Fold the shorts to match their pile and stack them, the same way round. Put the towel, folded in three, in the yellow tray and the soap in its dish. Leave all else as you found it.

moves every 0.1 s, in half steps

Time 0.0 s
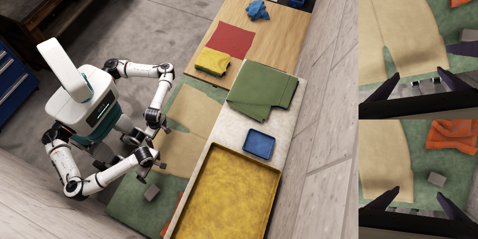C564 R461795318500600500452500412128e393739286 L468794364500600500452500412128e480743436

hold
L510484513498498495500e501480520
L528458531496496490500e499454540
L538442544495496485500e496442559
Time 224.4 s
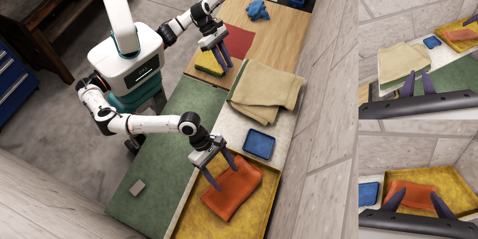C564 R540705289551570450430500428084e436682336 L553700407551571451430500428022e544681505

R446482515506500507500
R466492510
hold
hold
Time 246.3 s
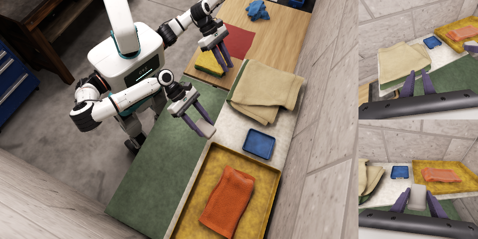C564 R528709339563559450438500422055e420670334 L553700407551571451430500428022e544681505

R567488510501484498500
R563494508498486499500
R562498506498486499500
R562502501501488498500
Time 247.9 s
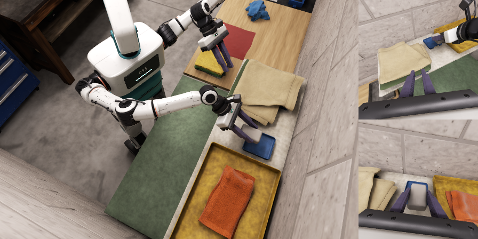C564 R575716335573559465457501410055e451687347 L553700407551571451430500428022e544681505

R536524486
R531522489
R518512492
R505502498500500500500
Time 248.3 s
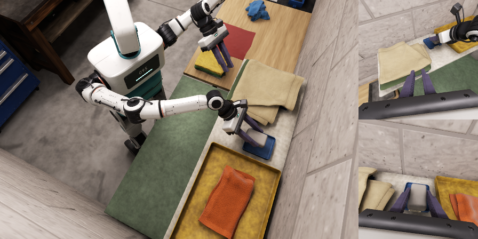C564 R580720333573559465457500410055e457692352 L553700407551571451430500428022e544681505

hold
hold
hold
hold
hold
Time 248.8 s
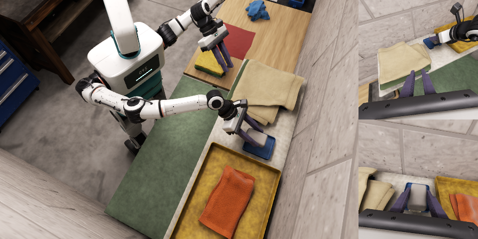C564 R580720333573559465457500410055e457692352 L553700407551571451430500428022e544681505

Re502510496
hold
R503502499e504516500
R512504496e514518512
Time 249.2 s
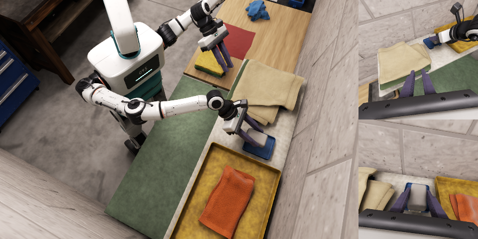C564 R581720333573559466457501410055e457694352 L553700407551571451430500428022e544681505

R521512496498502499500
R523516496
R521516496
R515516495
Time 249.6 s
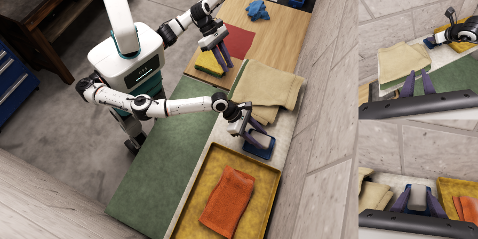C564 R586723332573559464456500410055e462698358 L553700407551571451430500428022e544681505

R510520497
R507520499
R503516499
R500508500
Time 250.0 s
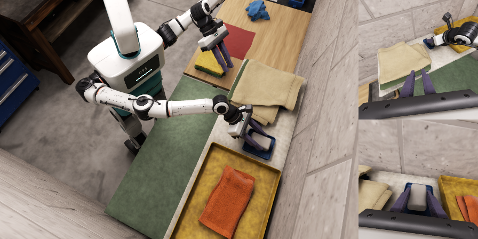C564 R587727331573558464456500410055e463700360 L553700407551571451430500428022e544681505

R498502499
hold
hold
R500500500
R500502500502500501500
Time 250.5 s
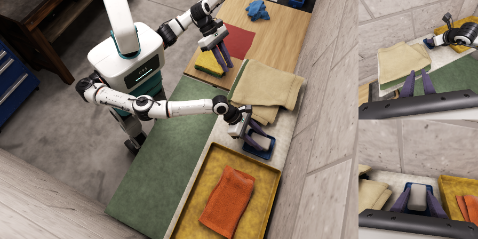C564 R587728331573558464456500410055e463700359 L553700407551571451430500428022e544681505

R500504500
R500506500
R500506500
R500506500
